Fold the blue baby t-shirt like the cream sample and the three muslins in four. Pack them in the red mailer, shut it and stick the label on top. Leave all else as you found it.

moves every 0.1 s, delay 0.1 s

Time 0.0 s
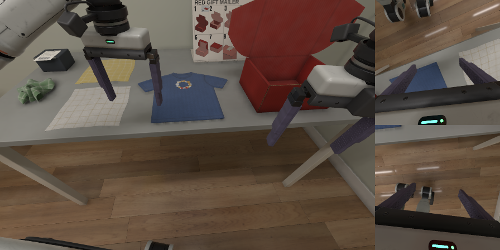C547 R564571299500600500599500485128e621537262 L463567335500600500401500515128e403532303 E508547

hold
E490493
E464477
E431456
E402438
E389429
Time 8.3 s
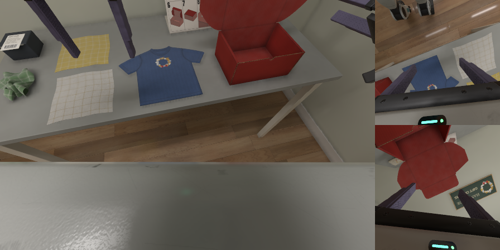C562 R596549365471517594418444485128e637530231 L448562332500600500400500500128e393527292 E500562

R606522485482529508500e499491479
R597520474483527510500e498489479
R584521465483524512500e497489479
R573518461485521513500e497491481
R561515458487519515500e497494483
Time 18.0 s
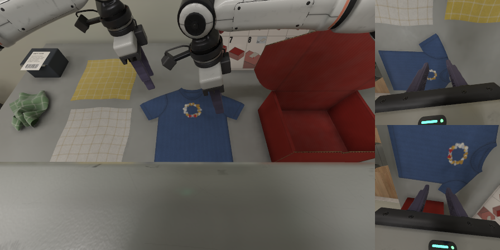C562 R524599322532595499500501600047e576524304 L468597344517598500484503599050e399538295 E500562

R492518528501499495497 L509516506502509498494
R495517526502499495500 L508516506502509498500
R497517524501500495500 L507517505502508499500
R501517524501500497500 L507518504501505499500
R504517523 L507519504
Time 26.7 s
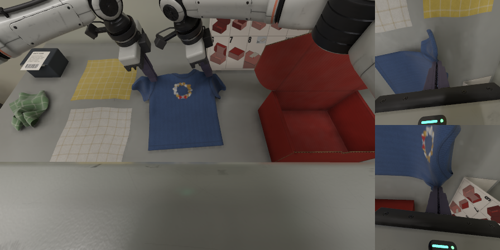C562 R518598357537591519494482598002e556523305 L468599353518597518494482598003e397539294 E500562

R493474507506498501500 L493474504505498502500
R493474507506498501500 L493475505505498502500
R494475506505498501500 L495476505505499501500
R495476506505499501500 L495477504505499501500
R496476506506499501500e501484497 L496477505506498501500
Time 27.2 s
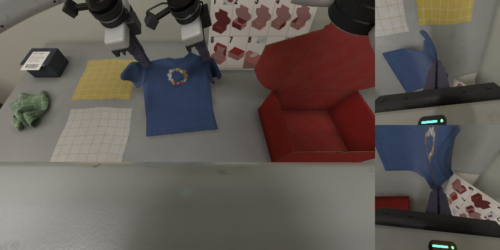C562 R515585360535589528492473596002e557518305 L465587355515595528492473596003e394535293 E500562

R496477506506499501500 L496477505506498501500
R496477506506498501500 L496477505506499501500
R496477506506499501500 L496478505506499501500
R496477506506499501500 L497478505506499501500e498488498
R496478506506499501500 L497478505506499501500
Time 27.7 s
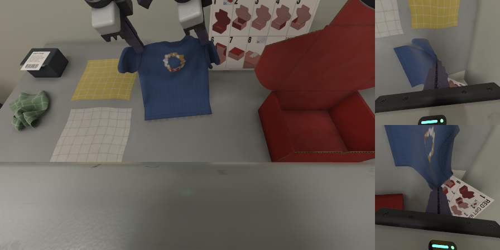C562 R513572363533586539490463592002e558511303 L463575358513592538490463592003e393530292 E500562

R497478506506498502500 L497478505506499501500
R498477507506498502500 L497478506506499501500
R498478507506499501500 L497478506506499501500
R497478507506499501500 L498479505506499501500
R497478506506499501500e502489496 L498479506506499501500
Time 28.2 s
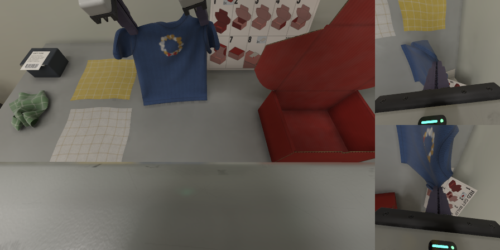C562 R511560367529582549489452587002e559505301 L461562360510587548490453588003e392525291 E500562

R499478507506499501500e503487495 L499479506506499501500
R500480507506499501500 L499480505506499501500
R500488504 L499488503504499501500
R500496501 L500496502
hold
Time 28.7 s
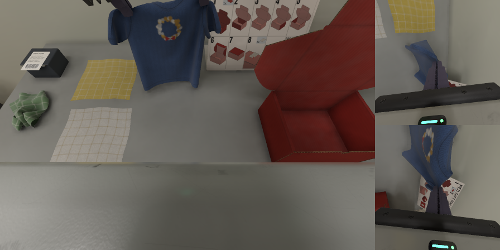C562 R510550370527578557489444582002e560501299 L460552363508582557489444582003e393521291 E500562

L500500500
hold
hold
hold
hold
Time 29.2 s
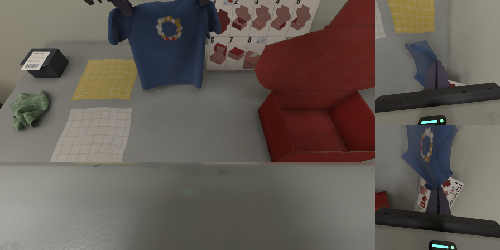C562 R510550370527578557489444582002e560501299 L460552363508582557489444582003e393521291 E500562

hold
hold
hold
hold
hold
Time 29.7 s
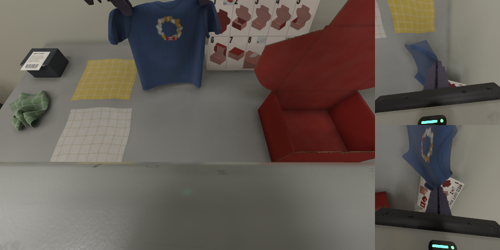C562 R510550370527578557489444582002e560501299 L460552363508582557489444582003e393521291 E500562

hold
hold
hold
hold
hold
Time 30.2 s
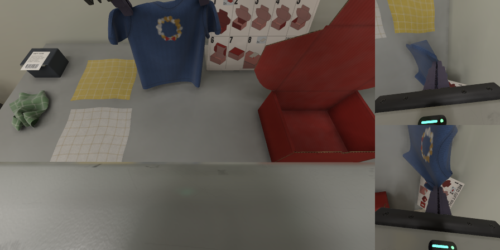C562 R510550370527578557489444582002e560501299 L460552363508582557489444582003e393521291 E500562

hold
hold
hold
hold
hold
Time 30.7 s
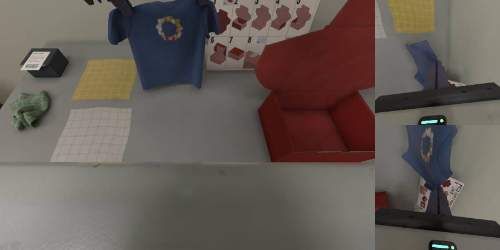C562 R510550370527578557489444582002e560501299 L460552363508582557489444582003e393521291 E500562

hold
hold
hold
hold
R499501508501500500500 L499501510502500500500
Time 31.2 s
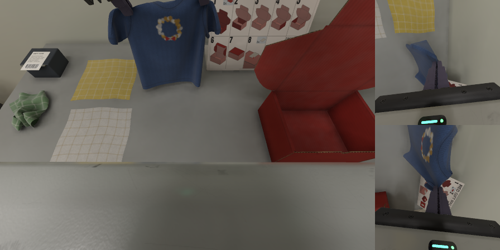C562 R510550370527578557489444582002e560501299 L460552363508582557489444582003e393521291 E500562

R498502516503500501500 L497502518503500500500
R498504516504500501500 L497503519503500501500
R499504512504499500500 L499503515503500501500
R499504507503499500500 L500504509504500500500
R500505504503500501500 L499504505504500500500
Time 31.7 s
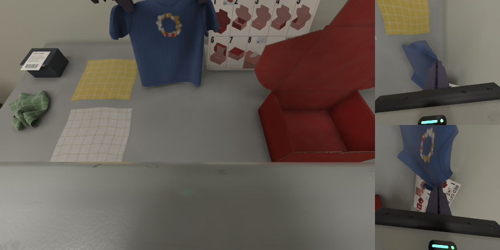C562 R510551376526575561489440579002e559503300 L460554371507579560489440580003e394522292 E500562

R500507499 L499505499
R501507494 L501506493500500500500
R502507488499500500500 L502507488
R503508484 L502508484499500500500
R503509481 L502509482
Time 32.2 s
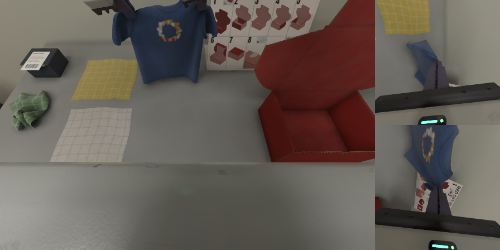C562 R510555372525575562489439578002e562504301 L460558367507578562489439578003e392525290 E500562

R503511480499500499500 L503510481499500500500e494499495
R503512480498500499500e506498499 L503512480498500500500e495500496
R503514479497500500500 L503513479497500500500
R503515478496500500500 L503515478496500500500
R504518477496500500500 L503517477496500499500
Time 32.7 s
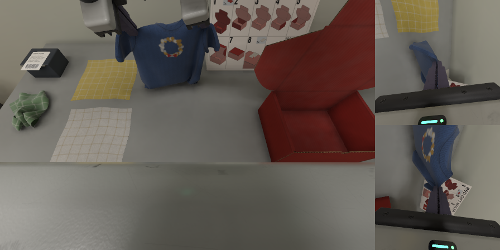C562 R512562362525576560489441580002e566504300 L462564357508580560489441580003e389526288 E500562

R503518477496500500500 L503518476497500499500
R503518477497500499500 L503518476497500500500
R503519477497500499500 L503519477496500500500
R503521477496500500500 L503521477496500500500
R503522477496500500500e503505501 L503521477497500500500
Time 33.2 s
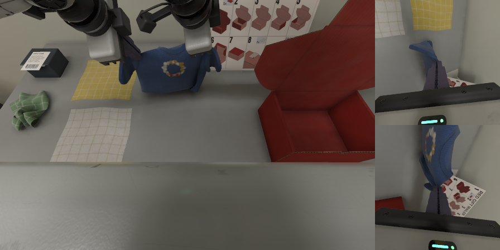C562 R513572350526579555488446583002e569507301 L463574344508584554489447584003e387530287 E500562

R504522477496500500500 L503522477497500499500
R504522477496500500500 L504522477496500499500
R503523477496501500500 L504522477496500500500
R503524477497500499500 L504523477496500500500e499507499
R503524477497500499500 L503523477496500500500e499506499
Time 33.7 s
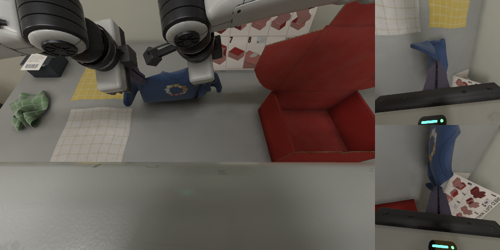C562 R515586336526583549488452587002e571512302 L465587330509587548488453587003e385535285 E500562

R503523478497500500500 L503522478497500499500
R503522478496500500500 L503522478497500499500
R504522479496500500500 L503521479496500500500
R504523478495500499500 L503522478495500500500
R503523478495500499500 L503522478495500499500
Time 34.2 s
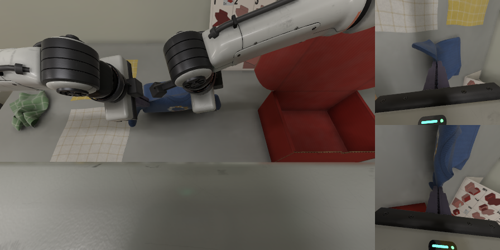C562 R517598324526586544488458590002e571518304 L467599318509590543487459590003e385541285 E500562

R502523478495500500500 L503523478496500499500
R503522479496500500500e498511502 L503522479496500499500
R504522479496500500500e496510501 L503522479496500500500
R503521480496500500500 L503520479495500500500
R502520480495500499500 L502520480495500499500
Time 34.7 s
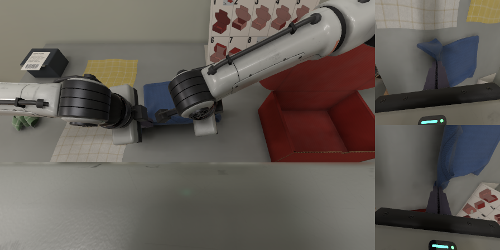C562 R519610312527589537487465593002e570524305 L468610307510593536487466593003e386547284 E500562

R502518481495500499500 L503517481496501499500
R503517482495500500500 L502516482496500499500
R503515483496500500500 L502515482496500500500e502506500
R503513483497500500500 L502513483496500500500
R502512484497500500500 L502512484497500500500
